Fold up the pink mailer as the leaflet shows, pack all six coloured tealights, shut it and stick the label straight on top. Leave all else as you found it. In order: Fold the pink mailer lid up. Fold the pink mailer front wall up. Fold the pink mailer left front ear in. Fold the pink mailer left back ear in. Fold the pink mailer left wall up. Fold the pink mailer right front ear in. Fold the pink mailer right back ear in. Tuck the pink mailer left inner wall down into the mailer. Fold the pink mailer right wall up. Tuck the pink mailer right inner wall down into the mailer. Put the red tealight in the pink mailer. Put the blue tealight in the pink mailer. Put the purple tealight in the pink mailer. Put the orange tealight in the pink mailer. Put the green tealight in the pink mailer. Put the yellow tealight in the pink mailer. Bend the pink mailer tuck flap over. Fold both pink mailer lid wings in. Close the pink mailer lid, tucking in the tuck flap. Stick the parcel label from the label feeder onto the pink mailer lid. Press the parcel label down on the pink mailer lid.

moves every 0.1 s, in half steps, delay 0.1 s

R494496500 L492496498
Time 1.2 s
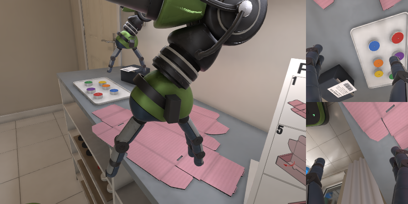C525 R510555305500600500596500528126t500425646i512574647m488574647e445470302 L481550435500600500404500473126t500575645i512426647m488426647e424451422

hold
hold
L490494500
hold
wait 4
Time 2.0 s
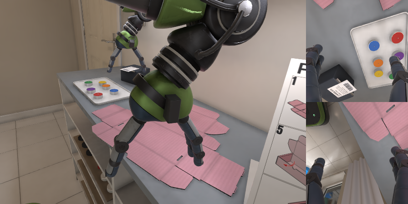C525 R510555305500600500596500528126t500425646i512574647m488574647e445470302 L481550435500600500404500473126t500575645i512426647m488426647e424453421

R496498502500500498500t500501500i500499500m500499500 L492496498500498498500t500499500i500501500m500501500
R502498510500504494500t500509500i500491500m500491500 L496498496500492496500t500491500i500509500m500509500e472552493
R507500520499508488500t500512500i500488500m500488500 L496500492502486492500t500488500i500512500m500512500
R513502529499512484500t500511500i500489500m500489500 L495502488502482490500t500489500i500511500m500511500
R514502535497514482500t500510499i500490499m500490499 L497502486503478488500t500489500i500511500m500511500
R516502545499518478500t500502500i500499500m500499500 L503506484501472486500t500489500i500511500m500511500
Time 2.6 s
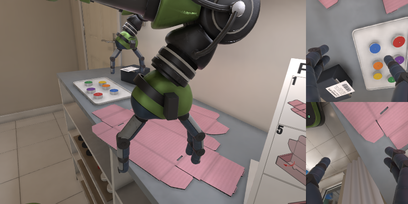C525 R512555308506600499597495523106t500438646i512561647m488561647e443472303 L481551434503600501406504466107t500563646i512439647m488439647e417463420

R519502557499524474500t500515501i500489501m500489501 L511512482501462484500t500489500i500511500m500511500
R521502565501528470500t500504500i500497500m500497500 L515514481501456484500t500489500i500511500m500511500
R519498571502532468500t500514501i500489501m500489501 L517514479499452484500t500489497i500511496m500511496
R514494575506532468500t500497499i500501499m500501499 L519516479497452484500t500489493i500511492m500511492
R508490574508534468500 L519516479495452484500t500488488i500510490m500510490
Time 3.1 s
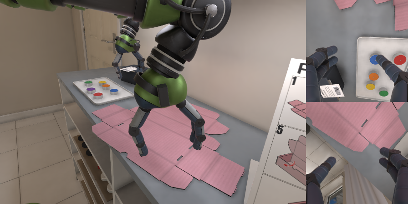C525 R517556320523597496597477506083t500451647i512551648m488551648e438477307 L485554431513599504419513442072t500545644i512457645m488457645e411472418

R502484574509536470500 L519516479495450486500t500492500i500506498m500506498
R496482576511536473500 L517516479493450488500t500500499i500501497m500501497
R488478576515536475500 L515516477490450490500t500497498i500502499m500502499
R482476575517536477500 L511514477488450489500t500486493i500510497m500510497
R476472575519536481500 L505512474486452491500t500498494i500501496m500501496
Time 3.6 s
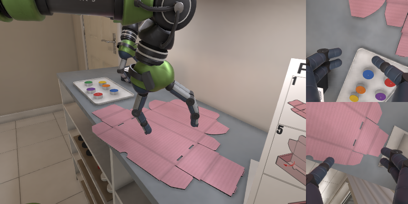C525 R517553335541591495589459481092t500445646i512554647m488554647e428485310 L489557427519598505445515418054t500535637i512465638m488465638e407477417

R471470573521536483500 L497508472484452491500t500495498i500505497m500505497
R463468572523536485500 L489506469484452493500t500507499i500496498m500496498
R457466572525538487500 L481504469482452493500t500505499i500497499m500497499
R449462572529536489500 L470498467482452495500t500505499
R445460569530536493500 L457490468482452495500
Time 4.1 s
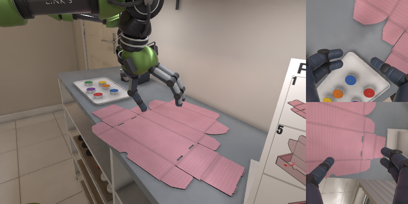C525 R511547349549587496576455453092t500445646i512554647m488554647e417491312 L489559421523597503475508403051t500535633i512467634m488467634e399484415

R439458569530534495500 L443476471486452495500
R433458567532534498500 L433460479488450495500
R427456565532532502500 L434438489492450496500
R421454562534530504500 L446418501496450494500
R417450560534528508500 L468404508496450494500
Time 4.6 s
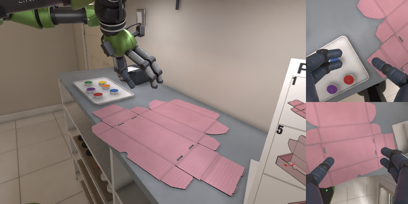C525 R499539363551586502561466429092t500445646i512554647m488554647e406497311 L478553417525597503509500400053t500536633i512466634m488466634e380496411

R413450558536528510500 L485398511494450496500
R409448556537526512500 L502396508490450496500
R407448552535524514500 L510400504486452495500
R428460539527516511500 L510424500488466495500
R455474522 L506454500492480498500
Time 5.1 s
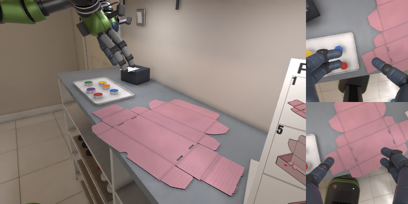C525 R482529375546588514548489413092t500445646i512554647m488554647e395501308 L476533419526596506542494409053t500536633i512466634m488466634e373499409

hold
R494496502
hold
L498500498
hold
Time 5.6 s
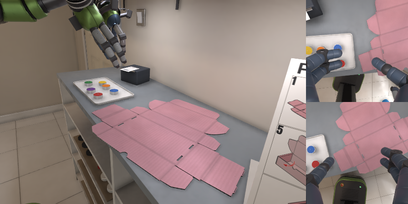C525 R478527377544588517546494411092t500445646i512554647m488554647e392502307 L477529419526596505547492412053t500536633i512466634m488466634e373499409

hold
R496498498 L496498498
R496496498 L494498498
hold
R496498498 L496498498
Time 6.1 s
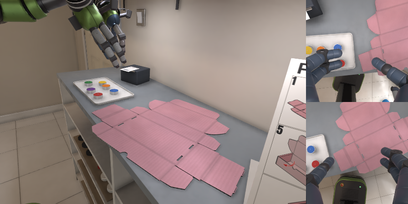C525 R478527377544588517546494411092t500445646i512554647m488554647e391502307 L477529419527596505547492412053t500536633i512466634m488466634e373499409

hold
hold
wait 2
B501495503
B504487508
B508476515
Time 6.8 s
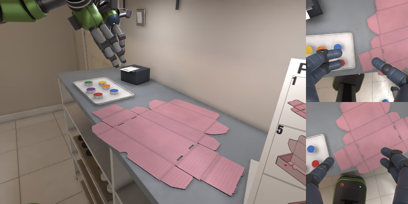C525 R478527377544588517547494412092t500445646i512554647m488554647e392502306 L476529419527596505547491412053t500536633i512466634m488466634e373499409

B512466522
B515456528
B518448532
B520443536
B522439539
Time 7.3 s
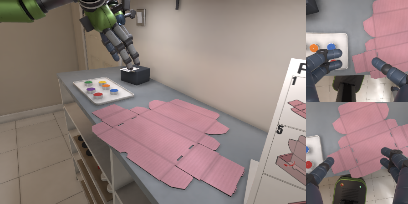C525 R488527371542588521555494417092t500445646i512554647m488554647e406502294 L483529412526596508555492417053t500536633i512466634m488466634e379499395

B523436540
B523435541
B523437541
B522439539
R498498499 B520443536
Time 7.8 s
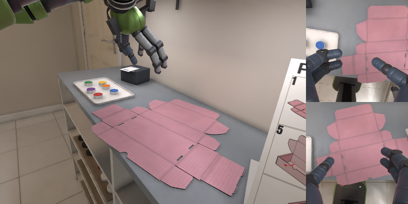C525 R504527365539588528567494426092t500445646i512554647m488554647e434502277 L492529405524596511567492426053t500536633i512466634m488466634e392499373

B517450532
B515458527
B512466521
B508475516
B504486509
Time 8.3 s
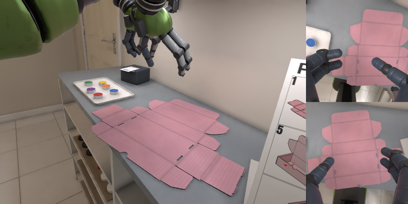C525 R516527361535588531574494433092t500445646i512554647m488554647e457502267 L500529400523596514574492433053t500536633i512466634m488466634e405499357

hold
hold
hold
hold
hold
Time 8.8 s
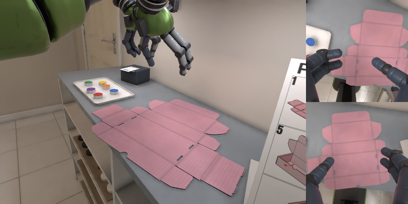C525 R516527362536588532574494434092t500445646i512554647m488554647e460502266 L500529401523596514575492434053t500536633i512466634m488466634e406499355

hold
hold
hold
hold
hold
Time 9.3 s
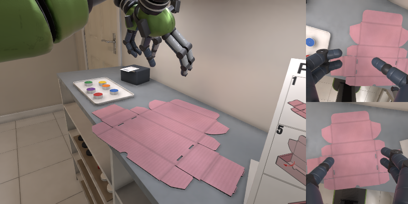C525 R516527362535588532574494433092t500445646i512554647m488554647e460502266 L500529400523596514575492434053t500536633i512466634m488466634e406499355

hold
hold
hold
R499502497 L499502497
R499512497e501514503 L499512497e502514501
R496530498e501530503 L496530498e502530501
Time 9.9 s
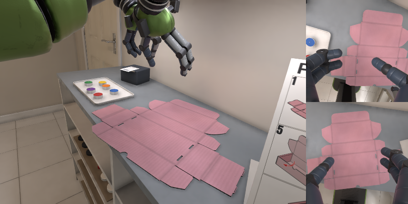C525 R516527362535588532574494433092t500445646i512554647m488554647e460502266 L500529401523596514575492434053t500536633i512466634m488466634e406499355

R498548499e502546501 L498548499e502546501
R498564499e500554500 L498564499e500554500
R499566497e500556500 L499566497e500556500
R499562497e500556500 L499562497e500556500
R499556497e502556501 L499556497e502556501
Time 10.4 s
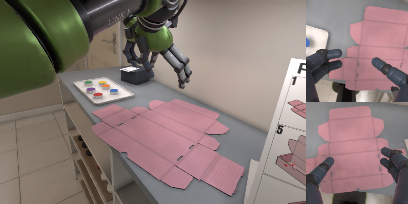C525 R516537362535588532574494433092t500445646i512554647m488554647e460510266 L500539401523596514575492434053t500536633i512466634m488466634e406507355

R499554497e501556503 L498554499e504556502
R498554499e501556503 L498554499e504556502
R498548499e503556503 L498548499e503556503
R498536499e504550506 L498536499e505550504
hold
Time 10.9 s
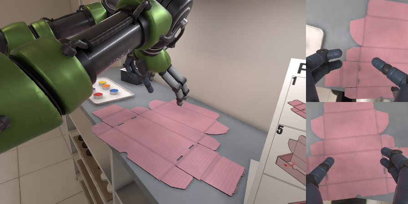C525 R516548362535588532574494433092t500445646i512554647m488554647e460521265 L500550401523596514575492434053t500536633i512466634m488466634e406518355

hold
L499500497
hold
hold
E505499
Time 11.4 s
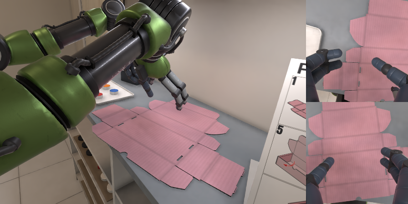C525 R516550362535588532574494433092t500445646i512554647m488554647e460525266 L500553401523596514575492434053t500536633i512466634m488466634e406522355

E524495
E546490
E559487
E549490
hold
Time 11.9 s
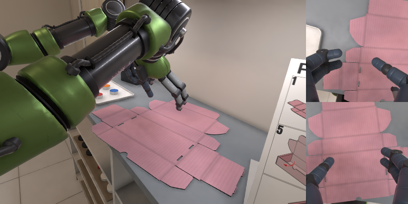C525 R516550362535588532574494433092t500445646i512554647m488554647e460525266 L500553400523596514575492434053t500536633i512466634m488466634e406522355

hold
hold
hold
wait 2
R531522516t500502500i500498500m500498500 L514524518492500507500t500498498i500502498m500502498
R562544535t500505500i500495500m500495500 L532552537486500512500t500497500i500502500m500502500
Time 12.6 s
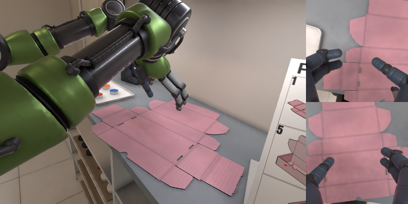C525 R516550362535588532574494433092t500445646i512554647m488554647e460525266 L500553400523596514575492434053t500536633i512466634m488466634e406522355

R588564550i500495500m500495500 L546574555479500517500t500490497i500507498m500507498
R597572557498502499500t500501500i500499500m500499500 L552584563477500520500t500498500i500501500m500501500
R597572557t500508500i500493500m500493500 L551584562477500520500t500492497i500506498m500506498
R593568554t500502500i500498500m500498500 L547578557478500519500t500503498i500499498m500499498
R574562542t500508500i500493500m500493500 L531564539485500513500
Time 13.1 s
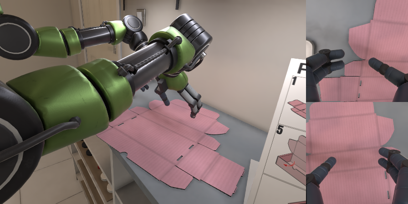C525 R531562371536588531574493433082t500450646i512549647m488549647e469521275 L508566410512599502576492435042t500529631i512470632m488470632e420514367

R552558527t500498500i500501500m500501500 L515550519t500504500
R529552515t500498500i500501500m500501500 L502542504
R512546507 L497538498
R503532500 L497526498
hold
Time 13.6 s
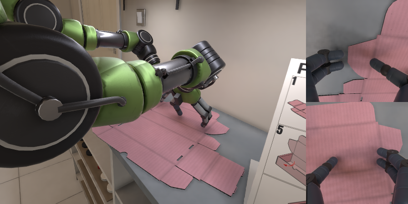C525 R542574377536588531574493433078t500452646i512547647m488547647e478515283 L512577415506600495576492436045t500531630i512469631m488469631e429504376

R500514497
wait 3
Rt500499500
hold
Rt500498501 L502500501
L503500502
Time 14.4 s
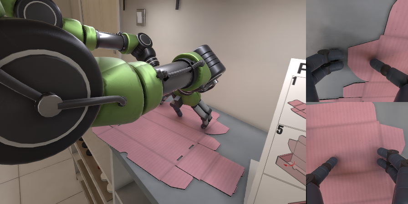C525 R542574377536588532574494433078t500452645i512547647m488547646e478515283 L512579415506600495576492436045t500531630i512469630m488469630e430503376

Rm500501501
hold
hold
L505502496
L509504492
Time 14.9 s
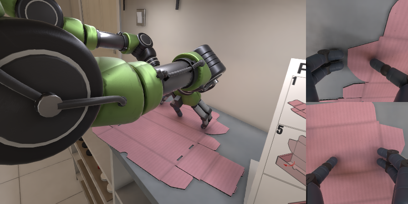C525 R542574377536588532574494433078t500452646i512547647m488547647e478515283 L512579415506600495576492436045t500531630i512470630m488470630e431503377

L513504487
L514504485m500500501
Rt500497500 L514504485i500500501
L513504487
Rm500502500 Li500502501m500502501
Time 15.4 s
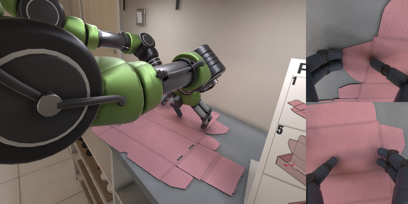C525 R542574377536588532574494433078t500452646i512547647m488547647e478515284 L515579414506600495576492436047t500531630i512467631m488467631e432502377

L507504490
Rt500496500m500501500 L507498490i500505500m500505500
L509490489i500506500m500506500
Rt500495500 L510482487i500507499m500507499
L511476486m500508499
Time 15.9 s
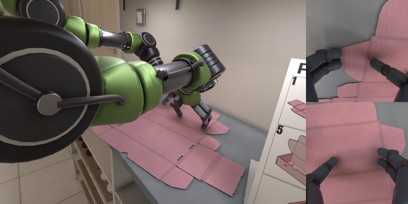C525 R542574377536588532574494433078t500452645i512547647m488549647e478515284 L516578413506600495576492436049t500531630i512465632m488465632e433501376

L512472484i500508498m500509498
Rt500495500m500499500 L515472481i500509498
Rm500498500 L514474485i500502499m500502499
L514476485i500498500m500497500
L515478487505500506500i500497500
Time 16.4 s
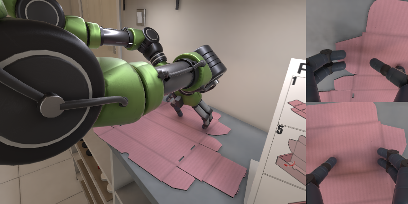C525 R543574377536588532574494433081t500450645i512547647m488548646e478515283 L519574410506600495576492436042t500531630i512473630m488473630e433503374

L517478485509500512500
Rt500498501m500498500 L510466490510500513500
L498456499i500499500
L479464517498500499500
L461486531492500491500
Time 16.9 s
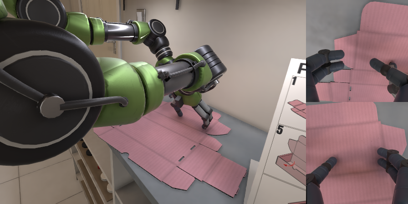C525 R543574377536588532574495433080t500451646i512547647m488548646e478515283 L520567409501600500576499435044t500531630i512470630m488470631e435502373

L454516537485500483500
Rt500498500m500497500 L458534535483500479500
L472532524487500485500
hold
Rm500498501 L495506504496500495500
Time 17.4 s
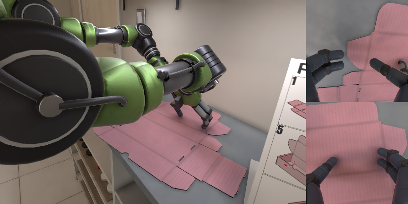C525 R543574377536588532574495433079t500451646i512547647m488548646e478515283 L513571414511599491576486436044t500531630i512470630m488470631e429505376

hold
Rm500498501
hold
L500502500502500501500
L503514500505500506500
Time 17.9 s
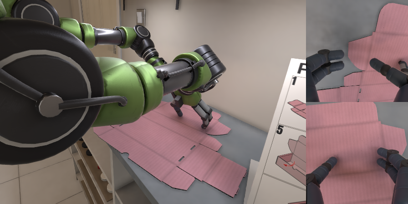C525 R543574377536588532574494433079t500451646i512547647m488547647e478515283 L513571415512599490575484436044t500531630i512470630m488470631e428505376

L507528498509502512500
R497516498 L507536498509502512500
L504536498
R497518498t500498500 L500534500503500502500
L498532499
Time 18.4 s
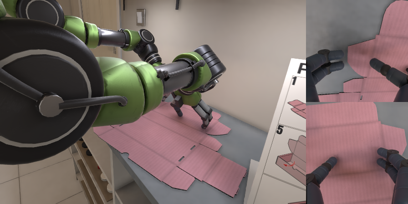C525 R543574377536588532574494433079t500451646i512547647m488547647e478515284 L514576415506600494576491435044t500531630i512470630m488470631e431502377

Rm500499500 L498524499
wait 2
L500504500
Lm500499501
Li500499501
hold
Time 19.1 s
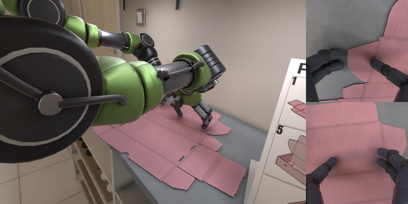C525 R543574377536588532574494433079t500451645i512547647m488548646e479515284 L514580415507600494576491435044t500531630i512470630m488470630e432501378

L505504496
L509504492
L514504488
L514504485
L514504485i500500502
Rt500498501 L513504487
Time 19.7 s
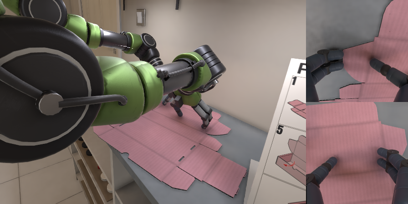C525 R543574377536588532574494433079t500451645i512547647m488548646e479515284 L516579413506600495576492435046t500531630i512469630m488469630e434500377

L510504487m500501501
R497518498m500498501
L507498490i500504500m500504500
Rt500496500 L509490489i500506500m500505500
L510482487m500506500
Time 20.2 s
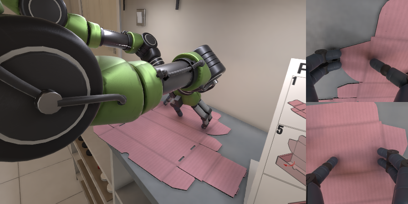C525 R542574378536588532574495433078t500452646i512547647m488549647e479515284 L517579413506600495576492435049t500531630i512465632m488465632e434500377

Rm500497500 L512476484i500508499m500508499
L515472484i500510498
Rt500495500 L517470481i500511497m500511497
Rm500496500 L520472477i500512496m500512496
L521474476500500500500i500514496m500513496
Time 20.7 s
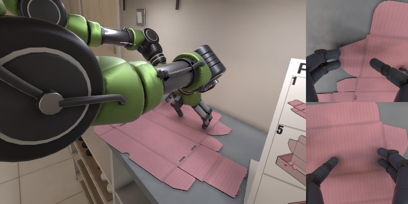C525 R543574378536588532574494433077t500454645i512547647m488549647e479515284 L518574412506600495576492435051t500531630i512463633m488463633e434501376

Rt500492501m500495501 L524480473505500506500i500514495m500514495
L519478482510500513500i500501499m500501499
L510466490510500513500i500495501m500496501
L498456503i500494502m500494502
L478466519498500499500
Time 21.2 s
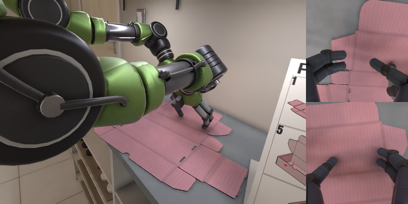C525 R543574377536588532574494433078t500451646i512547647m488546647e479515283 L522569408501600499576499435042t500531630i512473630m488473630e437500373

Rm500498500 L463488532492500491500
Rt500494499m500498500 L456516537485500483500i500499500
L458534535483500479500
Rm500498500 L472532524485500483500
Rt500493500 L485520513
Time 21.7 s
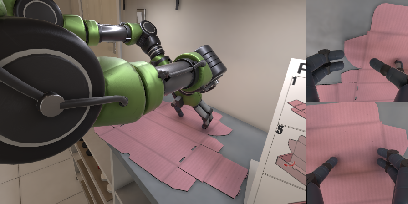C525 R543574377536588532574494433078t500452645i512547647m488547647e479515284 L516569413509599492575488435044t500531630i512470631m488470630e431503375

Rt500493500m500498500
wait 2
Rt500492500
hold
Rm500499501 L497502500
hold
